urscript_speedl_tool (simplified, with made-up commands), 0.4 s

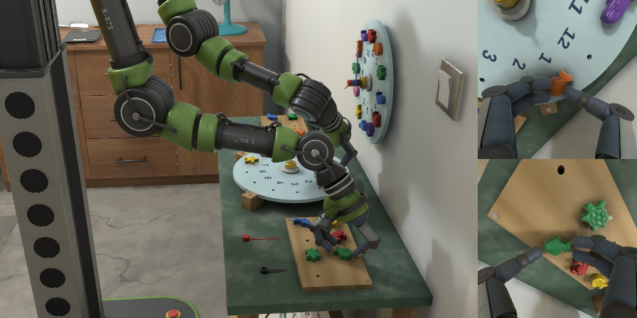R 210 706 985, 4 100 6, -82 0 57, 41, tips 0 -30 129, 12 29 131, -12 28 131. L 230 678 1271, 6 100 4, 85 -7 53, 17, tips 0 17 129, 12 -16 131, -12 -16 131. Base. Camera 728, 0 44 90, 100 1 0

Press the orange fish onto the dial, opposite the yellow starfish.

right: speedl(in_tool([0.000, 0.000, 0.000, 0.00, 0.00, 0.00]), a=5)
right: rq_move(173)
right: set_thumb([0.000, 0.000, 0.000])
right: set_index([0.000, 0.000, 0.000])
right: set_middle([0.000, 0.000, 0.000])
left: speedl(in_tool([0.002, -0.001, 0.021, 0.00, 0.00, 0.00]), a=5)
left: rq_move(252)
left: set_thumb([0.000, 0.000, 0.000])
left: set_index([0.000, 0.000, 0.000])
left: set_middle([0.000, 0.000, 0.000])
set_base([0.000, 0.000, 0.000])
